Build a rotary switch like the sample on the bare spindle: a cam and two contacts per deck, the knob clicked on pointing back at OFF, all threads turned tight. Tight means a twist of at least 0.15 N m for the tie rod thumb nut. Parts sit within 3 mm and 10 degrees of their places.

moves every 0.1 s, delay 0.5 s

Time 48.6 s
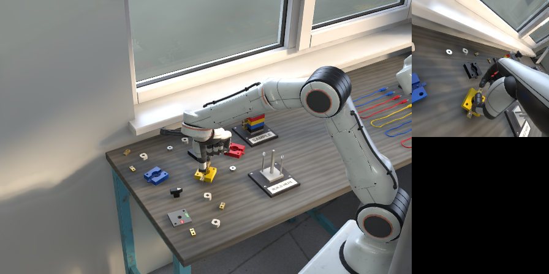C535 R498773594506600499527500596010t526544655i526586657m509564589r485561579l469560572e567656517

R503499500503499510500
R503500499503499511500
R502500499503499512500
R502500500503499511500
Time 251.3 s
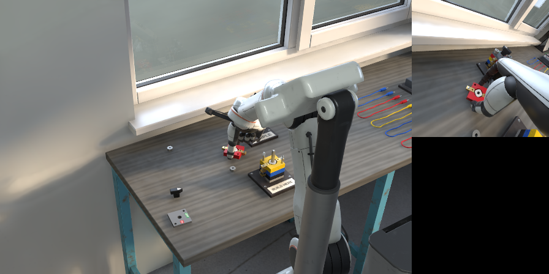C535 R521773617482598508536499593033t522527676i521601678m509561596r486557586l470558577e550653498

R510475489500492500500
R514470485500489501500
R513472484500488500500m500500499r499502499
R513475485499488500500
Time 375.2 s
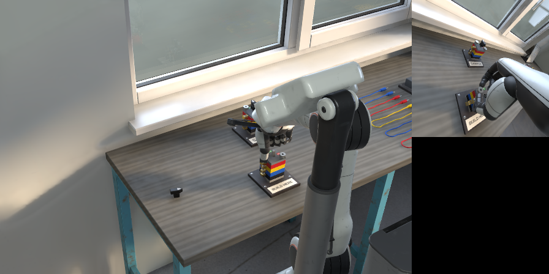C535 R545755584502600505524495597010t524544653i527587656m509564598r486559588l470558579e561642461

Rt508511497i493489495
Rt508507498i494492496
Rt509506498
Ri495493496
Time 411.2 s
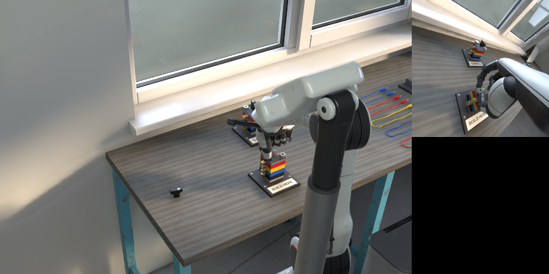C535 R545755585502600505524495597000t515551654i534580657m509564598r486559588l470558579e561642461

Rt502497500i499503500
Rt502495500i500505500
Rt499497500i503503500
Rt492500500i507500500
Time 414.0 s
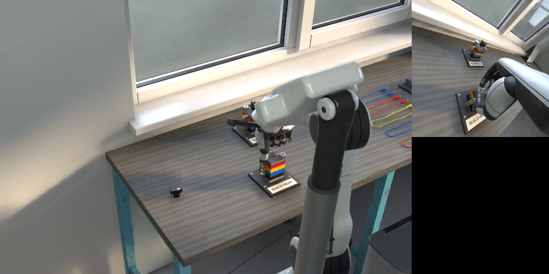C535 R544755585502600505524495597010t524544654i526587656m509564598r486559588l470558579e561642461

Rt508511497i493489496
Rt508507498i494492497
Rt509507498
Rt510506497i496493495
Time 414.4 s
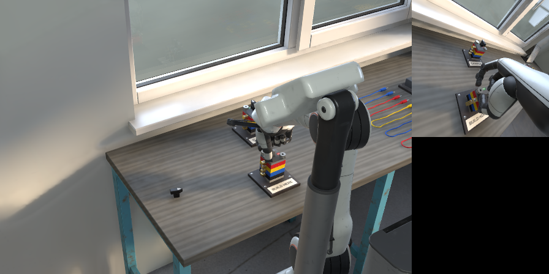C535 R544755585502600505524495597001t510550654i540581656m509564598r486559588l470558579e561642461

Rt510506496i495493495
Rt511507495i494493494
Rt512507496
Rt512508496i495492495
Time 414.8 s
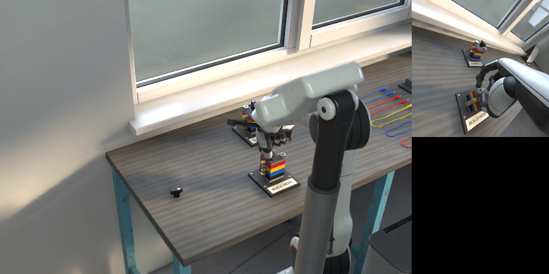C535 R544755585502600505524495597000t512553654i536578657m509564598r486559588l470558579e561642461

Rt512509496
hold
Rt506498500i498501500
Rt505495500i499504500
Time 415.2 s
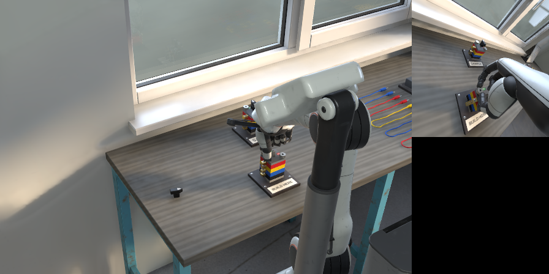C535 R545755585502600505523495597000t515551654i532581657m509564598r486559588l470558579e561642461

Rt504495500i500505500
Rt498497500i504503500
Rt491500500i508500500
Rt487504500i512496500
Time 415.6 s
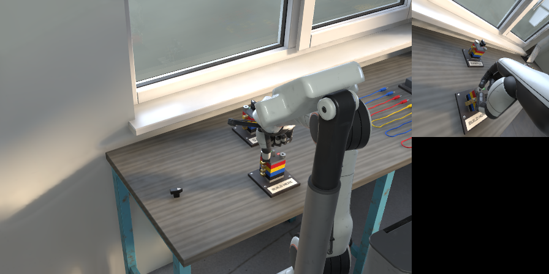C535 R545755585502600505523495597002t520549654i527582656m509564598r486559588l470558579e561642461

Rt488506500i510494500
Rt495507499i505493499
Rt503509498i498492497
Rt508511497i494490496
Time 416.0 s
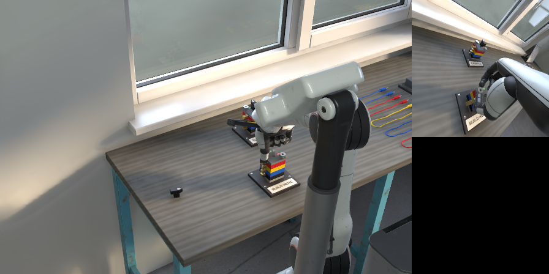C535 R545755585502600505524495597010t523544654i528587656m509564598r486559588l470558579e561642461

Rt509508498i494491496
Ri494492496
Rt509506497
Rt510506497i494493495
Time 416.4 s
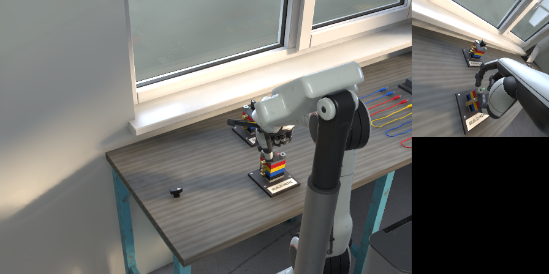C535 R545755585502600505524495597000t510551653i540580656m509564598r486559588l470558579e561642461

Rt511506497i494493495
Rt512506496
Rt513506496i495492495
Rt513507496i496492495
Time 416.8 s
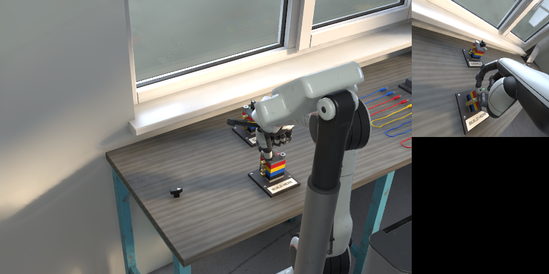C535 R544755585502600505523495597000t512554654i537579657m509564598r486559588l470558579e561642461

Rt513507496
Rt510497500i498502500
Rt509495500i499504500
Rt508493500i499506500
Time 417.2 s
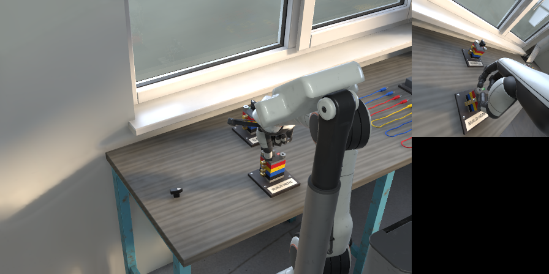C535 R545755585502600505524495597000t515552653i531580656m509564598r486559588l470558579e561642461

Rt501496500i501504500
Rt493499500i506501500
Rt488503500i511497500
Rt487506500i512494500
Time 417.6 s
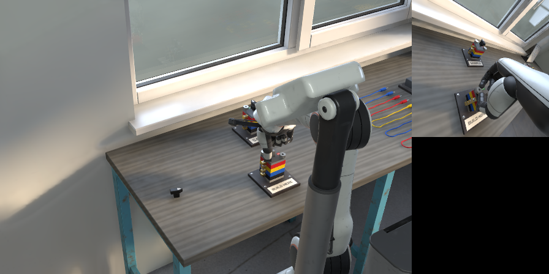C535 R545755585502600504524495597003t519548653i526582656m509564598r486559588l470558579e561642461

Rt492507500i507494500
Rt500508499i501493498
Rt506510498i495490497
Rt508510497i493489496
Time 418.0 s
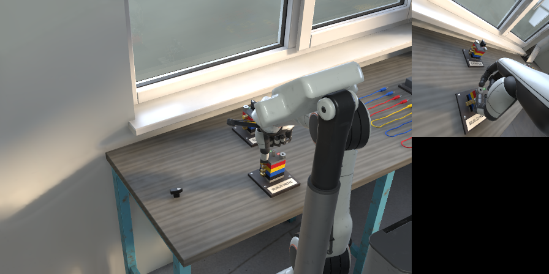C535 R544755585502600505524495597010t520544653i530587656m509564598r486559588l470558579e561642461

Rt508506498i494492496
Rt509506497i495493495
Rt510506497i495493495
Rt512506497i495493495
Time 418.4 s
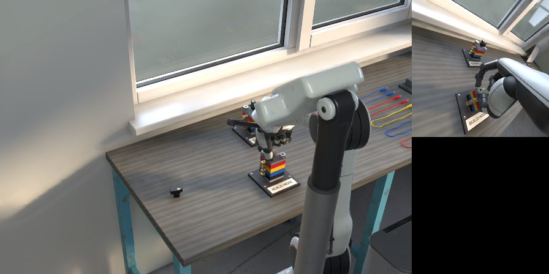C535 R544755585502600505524495597000t511553653i539578655m509564598r486559588l470558579e561642461

Rt513506496i494493494
Rt513506496
Rt514507496i495492495
Rt513508496
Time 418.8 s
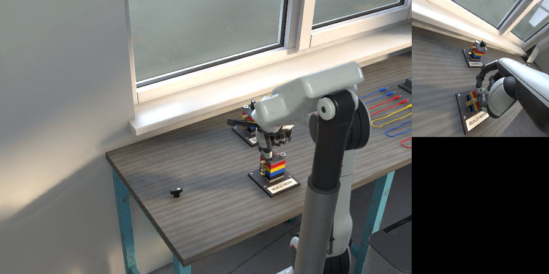C535 R544755585502600505523495597000t511553653i536578656m509564598r486559588l470558579e561642461

Rt512508496i498492496
Rt508496500i498503501
Rt508493500i499506501
Rt507493500i500506501
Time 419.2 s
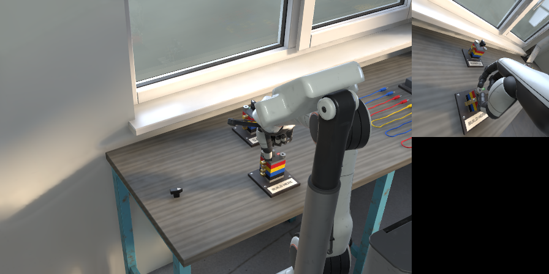C535 R545755585502600505524495597000t516551653i530581655m509564598r486559588l470558579e561642461

Rt498497500i504503500
Rt490501500i509499500
Rt487505500i512495500
Rt489507500i510494500
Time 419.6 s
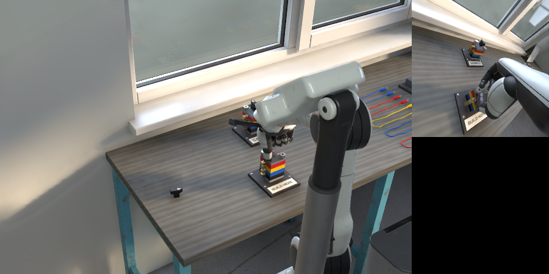C535 R545755585502600505523495597004t520548654i526582656m509564598r486559588l470558579e561642461

Rt496507500i503493499
Rt504509498i497492497
Rt508511497i493490496
Rt508507498
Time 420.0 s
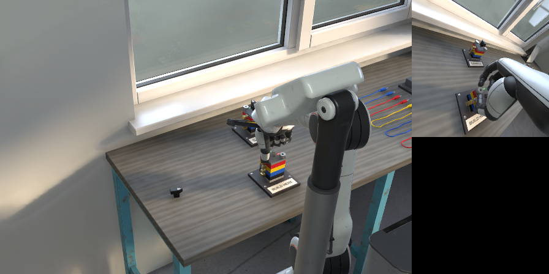C535 R544755585502600505524495597009t517544654i533586656m509564598r486559588l470558579e561642461

Rt508506498
Rt509506497i495493495
Rt511506497
R501500499t512506496i494493494
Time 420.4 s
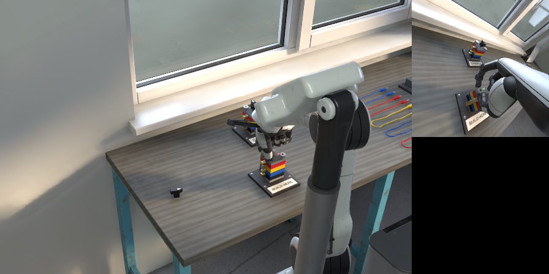C535 R545755585502600505524495597000t512553653i538578655m509564598r486559588l470558579e561642461

Rt513506496i494492495
Rt513507496
Rt513507496i496491495
Rt512507496
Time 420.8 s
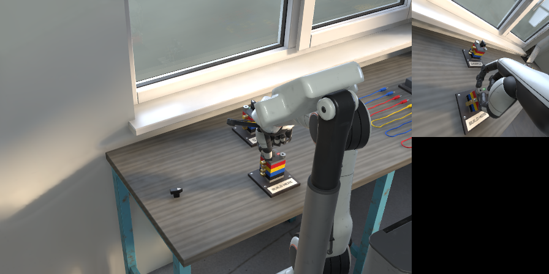C535 R544755585502600505523495597000t512553654i536579657m509564598r486559588l470558579e561642461

Rt508496500i497502500
Rt508494500i499505500
Rt507493500i500506500
Rt500497500i503503500
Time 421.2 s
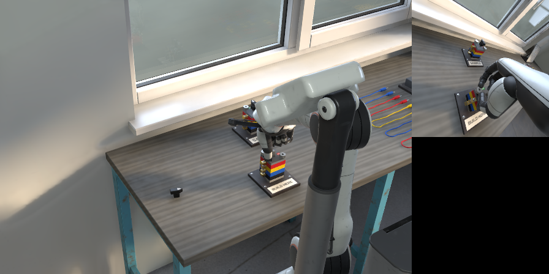C535 R546755585502600504524495597000t516551653i529581656m509564598r486559588l470558579e561642461

Rt493499500i508500500
Rt488504500i512496500
Rt487506500i511494500
Rt493507500i506494499
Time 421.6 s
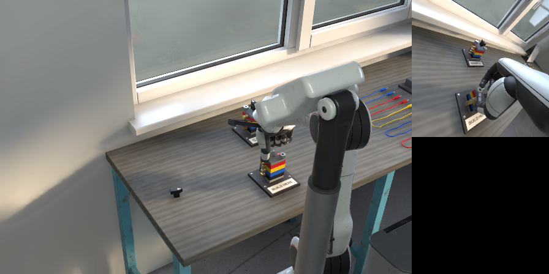C535 R545755584502600505523495597007t524546653i525585656m509564598r486559588l470558579e561642461

Rt501508499i499493498
Rt507510497i494490496
Rt508510497i493490496
Rt508506498i495492496
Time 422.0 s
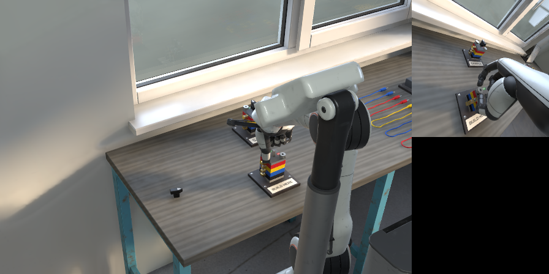C535 R544755584502600505524495597007t515546653i536584656m509564598r486559588l470558579e561642461

Ri495492496
Rt510506497i495493495
Ri494493495
Rt511506497
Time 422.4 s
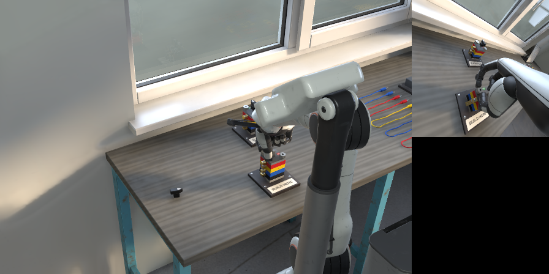C535 R544755584502600505524495597000t512554653i538578655m509564598r486559588l470558579e561642461

R501500499500501500500t513506496i495492494
Ri495492495
R500500499t513507496
hold
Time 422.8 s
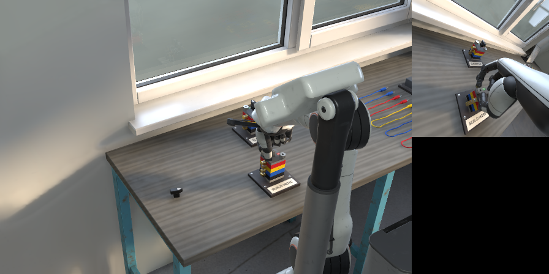C535 R544755585502600505523495597000t512553654i536579657m509564598r486559588l470558579e561642461

Rt507505497i500494497
Rt505498499i500501499
Rt504493500i501506500
Rt504493500
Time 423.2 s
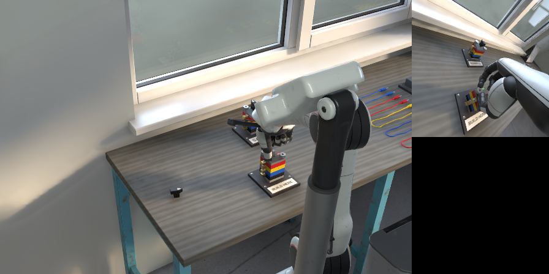C535 R545755585502600505524495597000t516551653i529581656m509564598r486559588l470558579e561642461

Rt503496500i499503500
Rt503498500i497501500
Rt503499500
Rt499500500i501500500
Rt500501501i499501501m500499503r500499502l500499501
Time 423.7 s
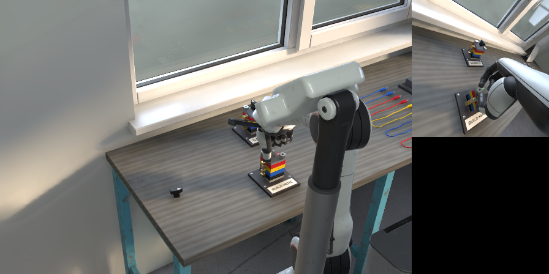C535 R545755584502600505524495597005t520548653i529584656m509564598r486559588l470558579e561642461

Rt501501502i498502501m500499507r500497505l500499502
Rm500499506l500499502
Rt501505500i500495500r500499504l501498505
Rt500506500i500495500
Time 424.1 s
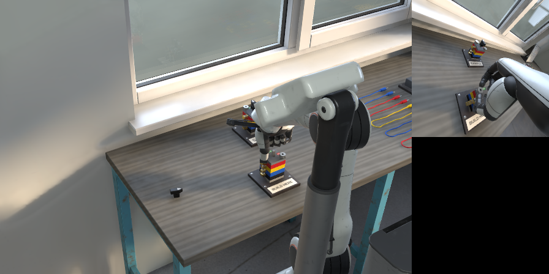C535 R544755584502600505524495597011t524543653i526587656m509564598r486559588l470558579e561642461

Rt500505500i500495500
Rt500498500i500495500
Rt501503498i501495498m500500499r500500498l500501499
Rt501509495i502490494m500500496r500500496l500500496
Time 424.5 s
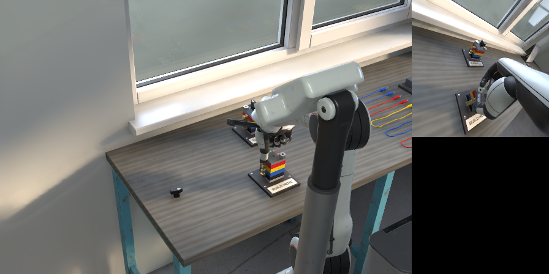C535 R544755584502600505524495597010t524544655i525589657m509562605r486557593l469557581e561642461

Rt502515493i503486491m500500495r500500496l501500496
Rm500500495r500500496l501501496
Rt502515494i503486493m500500496r500500496l501501496
Rm500500496r499500496
Rm500500496r499501496l500501497
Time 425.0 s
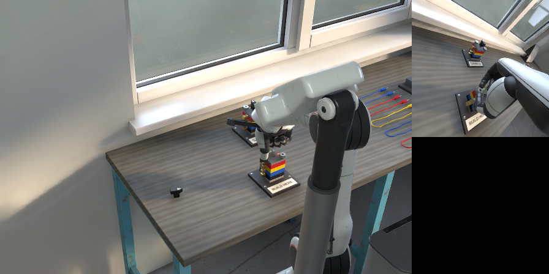C535 R545755585502600505524495597004t524547654i526583657m509562604r486557593l470556584e561642461

Rm500500496r500501496l500501497
Rm500500496r500501496l500501497
Rm500500496r500501496l500501497
hold
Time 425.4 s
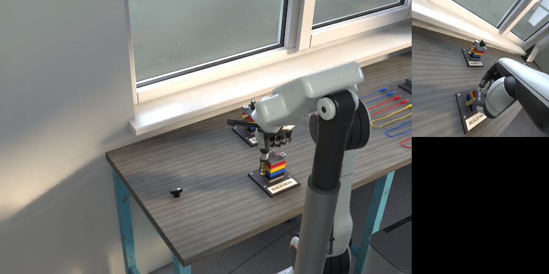C535 R545755584502600505524495597003t525548654i526582656m509562598r487557588l470556579e561642461

Rm500501497r499502498l500501498
hold
hold
Rm500501500r500502499
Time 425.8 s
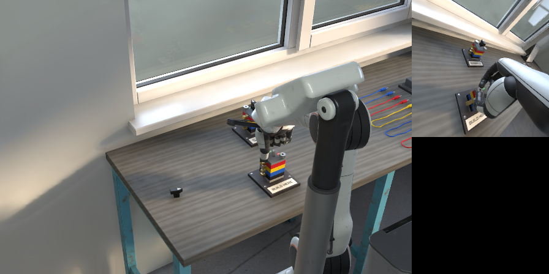C535 R545755584502600505524495597003t525548654i527582656m509562593r486558583l470558575e561642461

hold
hold
hold
hold
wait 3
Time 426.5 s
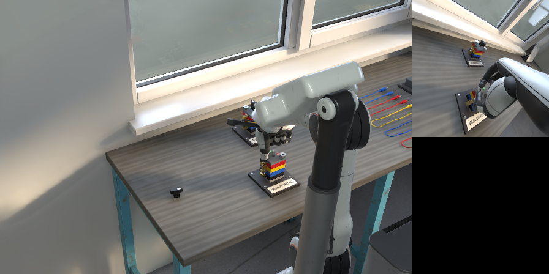C535 R545755584502600505524495597003t525548654i527582656m509564589r486561580l469559572e561642461

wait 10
R501499500500502500500
R501499499500504500500
R500499499500504500500
R500500500500503500500
R500499499500504500500
R500499499500504500500
R500500499500504500500
R501500499500504500500
R501500500500503500500
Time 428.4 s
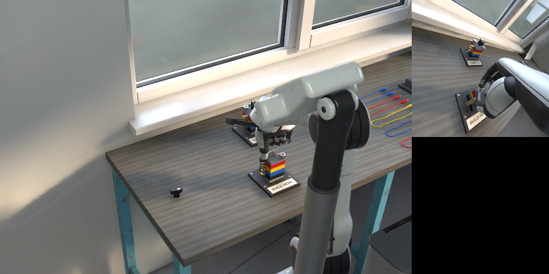C535 R545755584502600505528495596003t525549654i527582656m509564589r486561580l469559572e561642461

R501499499500504500500
R501499499501504500500
R501500500501504500500
R501499499500504500500
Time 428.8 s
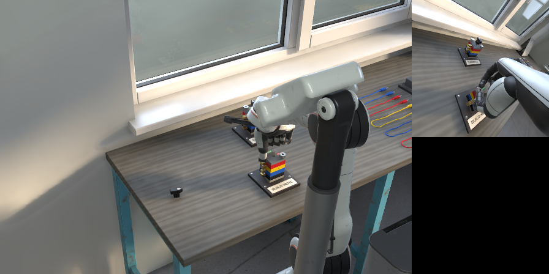C535 R545755584502600504534495594003t524549654i527582656m509564589r486561580l469559572e561642462

R500499500500504500500
R500500500500503501500
R501500499500502501500
R501499499500502500500
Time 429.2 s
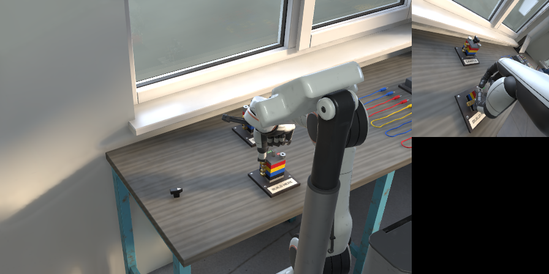C535 R545755584502600505539495592003t523549654i527582656m509564589r486561580l469559572e561642463

hold
R501500500500502500500
hold
R501499499500502500500
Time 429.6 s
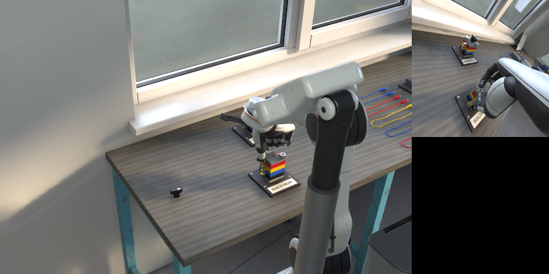C535 R545755584502600505544495590003t523549654i527582656m509564589r486561580l469559572e560642464

hold
R501500499500501500500
R501500499500502500500
Rt505515493
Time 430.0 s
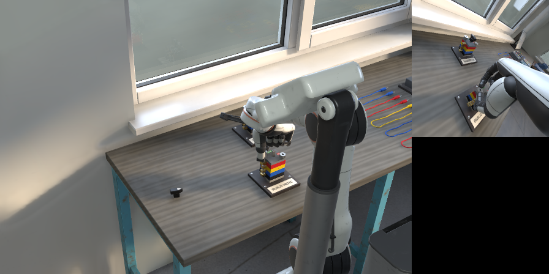C535 R545755584502600505546495589003t523549654i527582656m509564589r486561580l469559572e560642464

R501500499500502500500
hold
R500499500500499500500
hold
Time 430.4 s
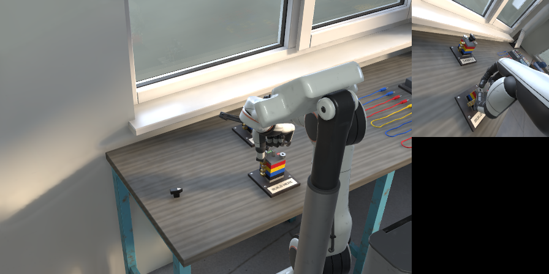C535 R544755584502600505547495588003t522549654i527582656m509564589r486561580l469559572e560642464

hold
hold
hold
Rt503508497i500492496
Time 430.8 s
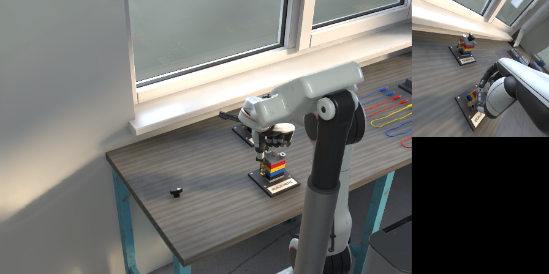C535 R544755584502600505549495587003t522549654i527582656m509564589r486561580l469559572e560642465

Rt500501500i500499500
Rt500499500i500501500
R501500499t501499500i501502500
Rt501498499i500502499
Rt501497500i500502500
Rt501492501i499509500m500499505r500498503l500499502
Rt501492501i498510500m500498510r500495505l501497508
Rt501495500m500497511r500498508l500499506
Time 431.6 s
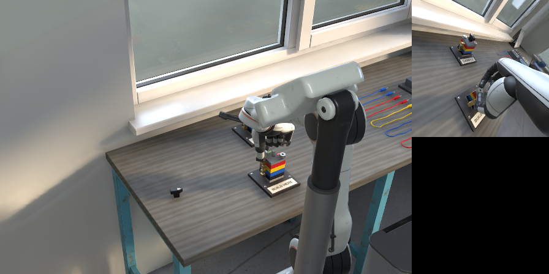C535 R544755584502600505548495588006t522547655i527584657m509564589r486561580l469559572e560642464

Rm499500508r500499505l501499503
Ri499500500m499500506r500500503l501500502
Rr500500503l501500502
Rr500500503l500500502
